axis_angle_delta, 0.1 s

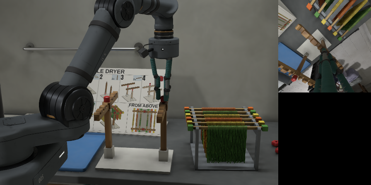R 398 454 250, 0 -1 -100, 100 1 0, 20. Base. Camera 504 -713 581, -16 95 -26, 99 16 -2

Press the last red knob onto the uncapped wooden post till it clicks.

position: 0.0 0.0 -0.8; rotation: 0.95 -0.01 -0.30 0.1; gripper: 0.0
base: 0.0 0.0 0.0
